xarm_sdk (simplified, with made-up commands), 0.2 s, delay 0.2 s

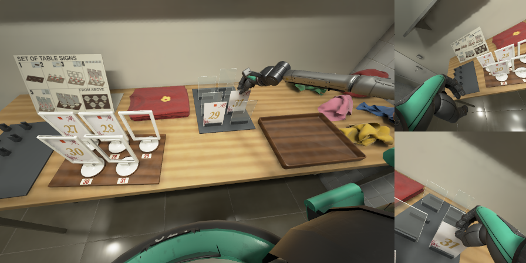R 604 -409 155, 23 13 -96, 96 -21 20, 0, tips 15 44 123, 24 53 125, 6 53 124, -10 40 61, -21 40 55. L 243 472 452, -2 0 -100, -98 -21 2, 22, tips 15 -28 124, 24 -65 125, 6 -65 125, -10 -40 66, -21 -39 60. Base. Head -17 48. Camera 89 -23 560, 62 -19 -76, -29 -96 1
right.set_servo_cartesian([604.2, -408.7, 155.5, 168.1, -10.1, 79.6])
right.set_gripper_position(0)
right.move_thumb(14.9, 44.3, 123.4)
right.move_index(24.0, 52.8, 125.4)
right.move_middle(5.5, 53.4, 124.4)
right.move_ring(-9.6, 39.9, 61.1)
right.move_little(-20.6, 39.6, 55.1)
left.set_servo_cartesian([243.1, 472.0, 452.1, 179.0, 0.2, -78.1])
left.set_gripper_position(193)
left.move_thumb(14.7, -28.4, 124.5)
left.move_index(24.0, -65.4, 125.3)
left.move_middle(6.3, -65.1, 125.3)
left.move_ring(-10.0, -40.1, 66.0)
left.move_little(-21.3, -39.1, 59.5)
base.move(0.0, 0.0, 0.0)
head.move(-16.7, 48.0)

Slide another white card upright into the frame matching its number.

right.set_servo_cartesian([602.9, -404.5, 217.9, 168.0, -10.1, 79.6])
right.move_thumb(22.3, 85.3, 96.4)
right.move_index(17.2, 29.0, 112.5)
right.move_middle(4.7, 33.5, 110.9)
right.move_ring(-9.6, 39.9, 58.1)
right.move_little(-21.0, 40.4, 52.0)
left.set_servo_cartesian([243.0, 472.1, 452.0, 179.0, 0.2, -78.1])
left.set_gripper_position(196)
left.move_thumb(14.8, -28.2, 124.5)
left.move_index(24.2, -65.5, 125.5)
left.move_middle(6.2, -65.1, 125.2)
left.move_ring(-10.1, -40.7, 65.4)
left.move_little(-21.1, -39.2, 59.6)
base.move(0.0, -0.2, 0.0)
